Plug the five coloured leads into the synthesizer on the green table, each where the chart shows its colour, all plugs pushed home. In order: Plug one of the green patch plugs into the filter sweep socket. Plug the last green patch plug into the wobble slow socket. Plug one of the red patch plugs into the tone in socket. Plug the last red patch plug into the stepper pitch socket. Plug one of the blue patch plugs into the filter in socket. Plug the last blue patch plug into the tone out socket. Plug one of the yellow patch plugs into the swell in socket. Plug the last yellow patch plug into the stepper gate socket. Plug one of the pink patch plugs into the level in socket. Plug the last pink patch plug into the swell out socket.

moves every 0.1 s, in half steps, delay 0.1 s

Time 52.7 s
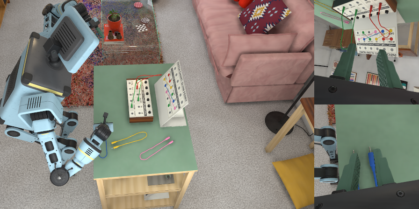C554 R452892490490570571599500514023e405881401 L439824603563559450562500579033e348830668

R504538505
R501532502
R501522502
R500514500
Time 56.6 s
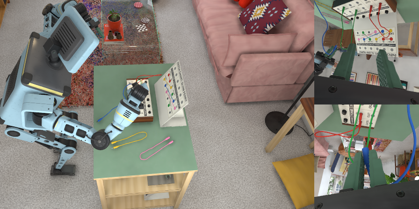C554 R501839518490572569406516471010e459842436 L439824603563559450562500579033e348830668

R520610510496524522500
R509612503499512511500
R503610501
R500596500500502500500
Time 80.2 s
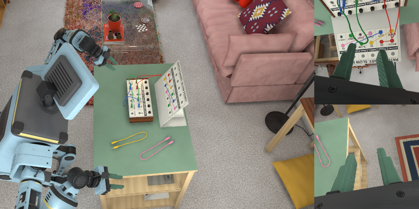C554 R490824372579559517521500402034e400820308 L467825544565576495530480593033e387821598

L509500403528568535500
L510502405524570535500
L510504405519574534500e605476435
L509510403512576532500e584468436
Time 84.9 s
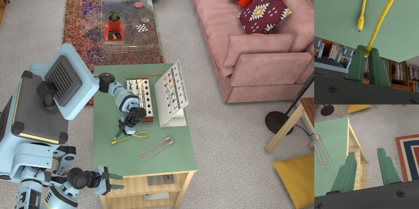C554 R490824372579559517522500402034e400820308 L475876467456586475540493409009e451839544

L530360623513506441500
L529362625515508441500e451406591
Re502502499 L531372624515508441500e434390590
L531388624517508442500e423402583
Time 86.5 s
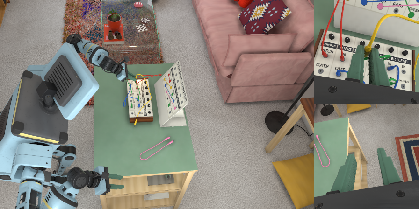C554 R490824372579559517522500402034e400821308 L496856547574567510513500401009e400831595

L498598501
L500578500
L499548498
L499522498
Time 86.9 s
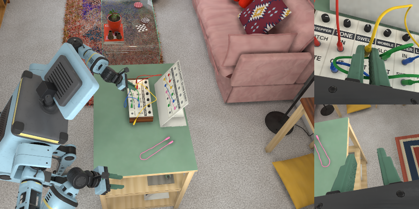C554 R490824372579559517522500402034e400821308 L496874548574567510513500401009e399836595

L500510500
hold
hold
hold
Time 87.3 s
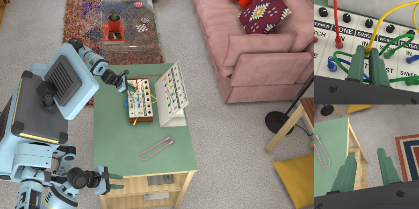C554 R490824372579559517522500402034e400821308 L496878547574567510513500401009e399837595

hold
hold
L501502504
L504504507
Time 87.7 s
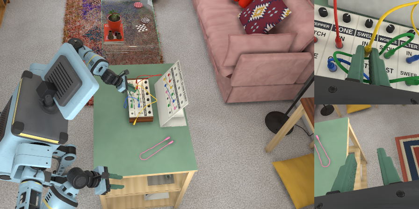C554 R490824372579559517522500402034e400821308 L496878547574567510513500401009e399837595

L506508513
L507512517
L508512518
L509510514
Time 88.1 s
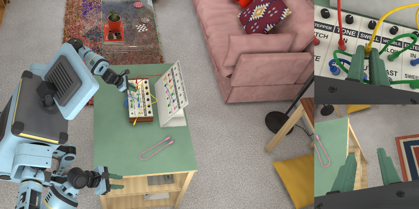C554 R490824372579559517522500402034e400821308 L497879550574567510513500401009e398837595

L507508508
hold
L505502494
L505500488
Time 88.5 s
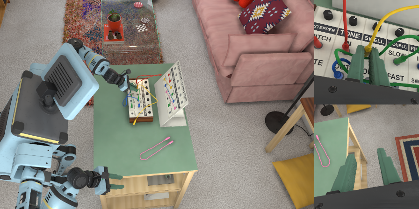C554 R490824372579559517522500402034e400821308 L499881552574567510513500401009e398838595

L506500486
L506500486
L505502488
L504504492
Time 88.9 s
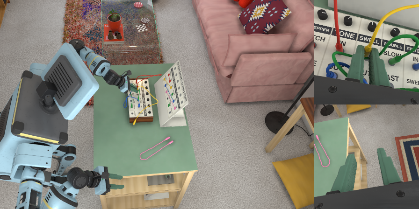C554 R490824372579559517521500402034e400821308 L500881549574567510513500401009e400838594

L501506497e504496499
L500510500
L500512500
L500514500
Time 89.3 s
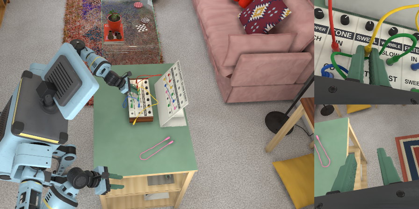C554 R490824372579559517522500402034e400821308 L500882548574567510513500401009e401838594

L500510500500500500500
L500510500
hold
hold
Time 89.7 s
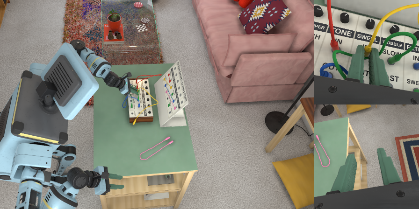C554 R490824372579559517522500402034e400821308 L500883548574566510513500401009e401839594

hold
L500512500
L500518500
L500522500
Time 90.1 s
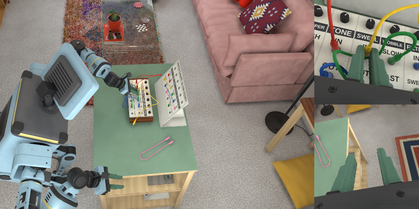C554 R490824372579559517522500402034e400821308 L500884548574566510513500401009e401839594

L500524500
L500528500
L498530501
hold
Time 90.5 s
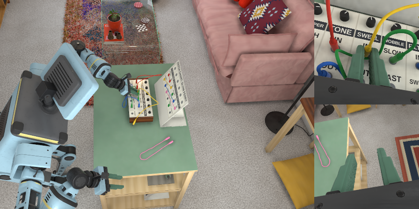C554 R490824372579559517522500402034e400821308 L500886548575565510513500401009e401840593

L498522501
hold
hold
L498512501
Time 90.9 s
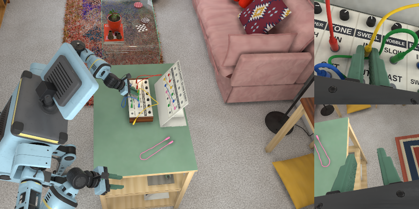C554 R490824372579559517522500402034e400821308 L500886548576565510513500401009e401840593

L498506501
L498504501
L500504500499500503513
hold
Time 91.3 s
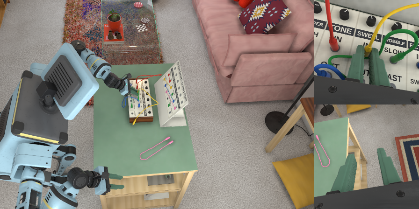C554 R490825372579559517521500402034e400821308 L500886548574566510513500401009e401840593

L500502500
hold
hold
hold
L494492500
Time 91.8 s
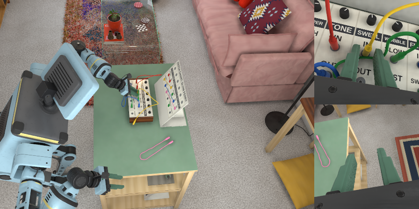C554 R490824372579559517522500402034e400821308 L500886548574567509513499401022e401840593

L485484499
L478476496
L473470496
L472462496
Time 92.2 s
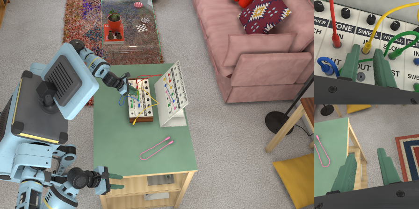C554 R490824372579559517522500402034e400821308 L497882548574567509513499401022e398838595

L476452497
L484428497
L491404497500500500512
L494386495494498502500e504460501
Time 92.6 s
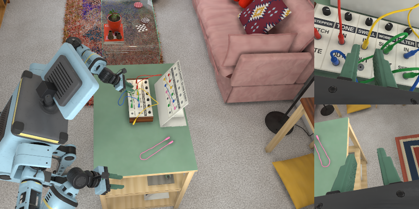C554 R490824372579559517522500402034e400821308 L492872547574567510513499401022e396835596

L493382492485494505500e510458499
L490386480464490507500e511464496
L482400468443484514500e510470497
L478428463431478522500e508478498
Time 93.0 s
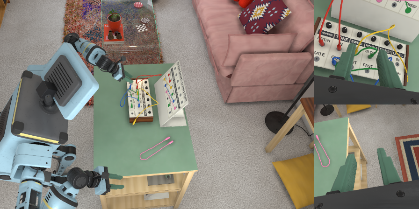C554 R490825372579559517521500402034e400821308 L490847545572570503518487402034e397827596

L477462459427474527500
L476486457428472531500
L475496455430472537500
L473500456434470544500
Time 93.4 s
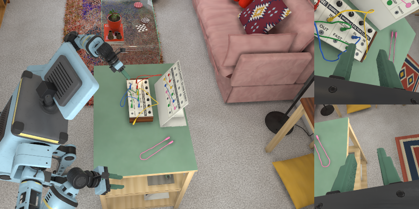C554 R490824372579559517522500402034e400821308 L485836536559577477542446427034e398824595

L474502458437470547500
L476502457441470552500
L476502457444472555500e511502496
L476504457450474560500
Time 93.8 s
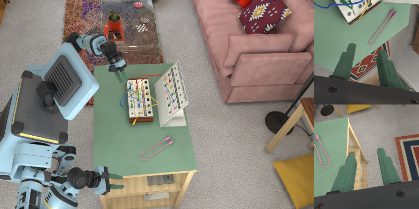C554 R490824372579559517522500402034e400821308 L479836525536577447579445474034e401825595

L475510460453474563500
L477530461459476563500
L481544466468480556500
L486542477479488540500
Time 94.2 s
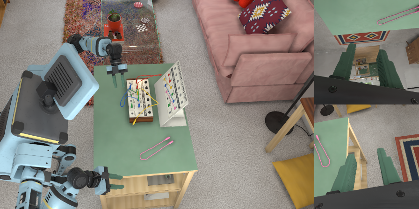C554 R490824372579559517522500402034e400821308 L473841517513568428599485504034e403829594

L492530488490494520500
L496516495496498508500
hold
L500500500
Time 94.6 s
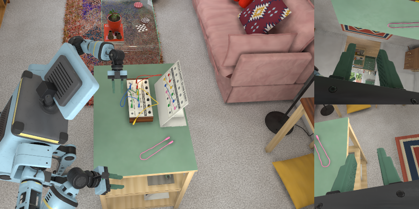C554 R490824372579559517522500402034e400821308 L472846514507564423600500509034e403831594

hold
L500498500
L500490500
L500480500
L500476500
L500478500
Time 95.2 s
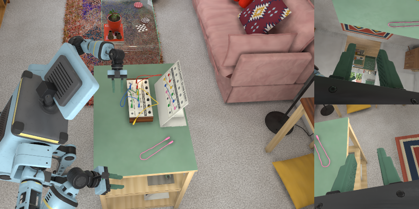C554 R490824372579559517522500402034e400821308 L472844514507564424600500509034e403830594

L505486496503502501500
L512496492509506503500e530486488
Re498496501 L536500474528514510500e583466459
L560500456547524517500e634444420
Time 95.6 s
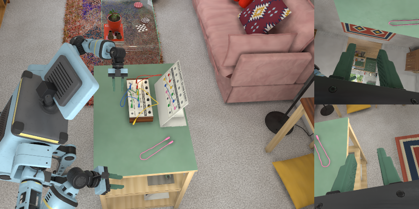C554 R490825372579559517521500402034e400821308 L473841514504567425600501506034e407828592

Re496496499 L571504446554528519500e642426392
L571512446554528519500e625418372
L567514452552528519500e607434359
L558528459547524517500e591462358
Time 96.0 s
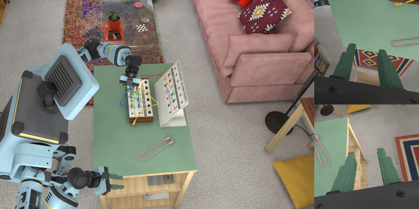C554 R490825372579559517521500402034e400821308 L487842503482588456598515490034e435814571

L553544462541522516500e570484363
L550552465538522515500e555490357
L536570474528516510500e539506391
L520596485516508505500
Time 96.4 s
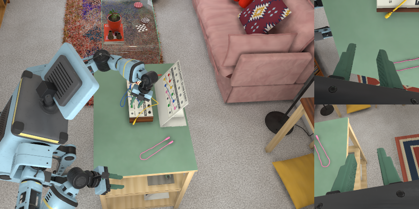C554 R490825372579559517521499402034e400821308 L499850495465593489592532480034e451808539

L510612497507504502500
L503614501
L500602500
L500586500
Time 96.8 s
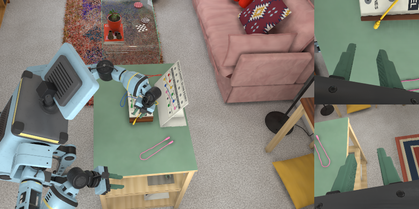C554 R490824372579559517522500402034e400821308 L501872493462593498591536478034e455818533

L500556500
L500528500
L502510499
hold
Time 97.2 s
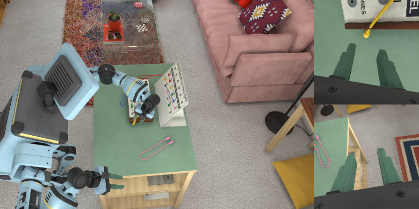C554 R490824372579559517522500402034e400821308 L501885493463593498591536478034e455825533

hold
L497486497497514490500
L494468495495530478500
L492448494493546471500
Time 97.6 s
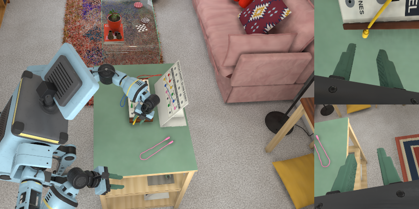C554 R490825372579559517522500402034e400821308 L501885493465594499591533474034e455824534

L489442491493560464500
L489460491498566461500
L489482491502566461500e478468543
L491494490508564466500e484476528
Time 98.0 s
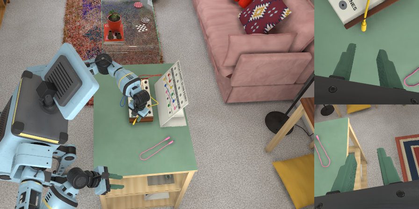C554 R490824372579559517522500402034e400820308 L499874491495600505573507432034e450813547

L491498490511560469500e486484523
L494500494507538481500e490490516
L497500497504516492500
L500500500501504497500
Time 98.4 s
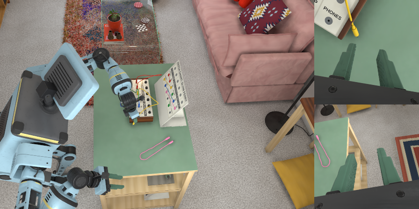C554 R490825372579559517522500402034e400821308 L497874489516598508545500411034e448811550

hold
hold
hold
L503498501498488507500
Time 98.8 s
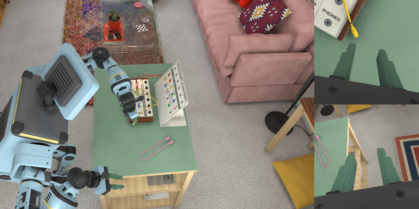C554 R490824372579559517522500402034e400821308 L497874489517598508545499410034e447811551

L505494503496474514500
L508494506496456522500
L509496508496440528500
L511498509500432534500
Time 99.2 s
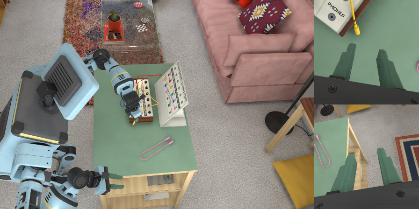C554 R490824372579559517521500402034e400821308 L498873490506599508561503421034e449812548

L511502509505430534500
L511514507509432535500
L511528509513434534500
L509544508516442531500
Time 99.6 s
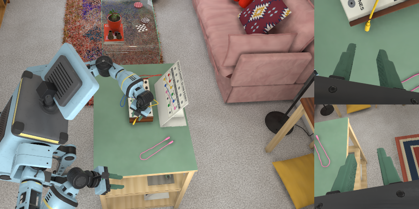C554 R490824372579559517521500402034e400821308 L501874492472596506590528467034e455818533

L509554508517450526500
L508548504514466517500
L503536503509484508500
L501520502
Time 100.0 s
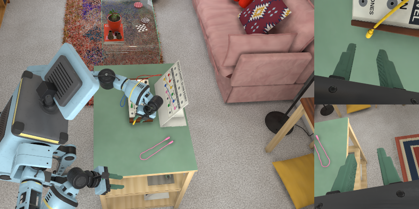C554 R490825372579559517521500402034e400821308 L502884493455589505589545501034e457827522

hold
hold
L497508503498500501485
L491516505495500504500
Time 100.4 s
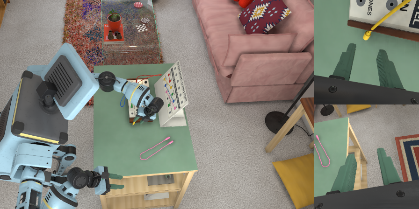C554 R490824372579559517522500402034e400821308 L502886493455589505589545502034e457828521

L486526509495502504500
L483530512495502504500
L483530512497500503500
L484526509
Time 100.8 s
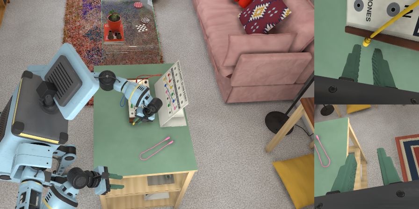C554 R490824372579559517522500402034e400821308 L500891495452588503588548499019e457830526

L489518506
L493512504
hold
hold
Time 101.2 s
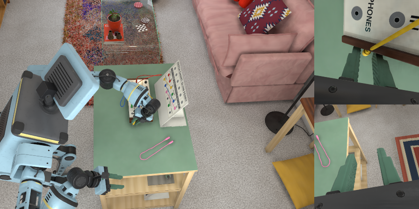C554 R490824372579559517522500402034e400821308 L497896496452588502588548499019e456832530

hold
L500500500500500500481
hold
hold
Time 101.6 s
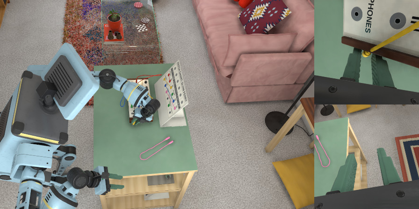C554 R490824372579559517522500402034e400821308 L497896496452588502588548499010e456832530

hold
hold
hold
L501486502
L501466502e499474504
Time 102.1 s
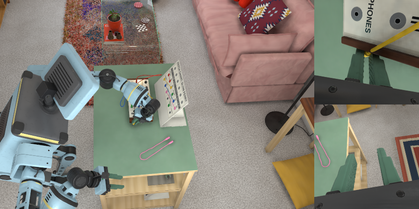C554 R490825372579559517522500402034e400821308 L497895496452588502588548499009e456832530

L503438501497504490500
L506422500495510478500
L510430499494520462500
L512448498494526449500
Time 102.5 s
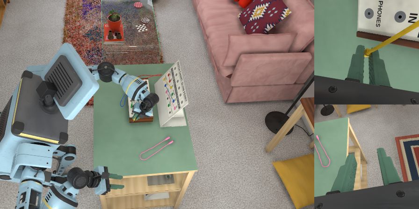C554 R490824372579559517522500402034e400821308 L498881497467594503594533491009e453820539

L515470500496530440500
L518496503498534435500
L517508501502534439500
L512504498504528446500
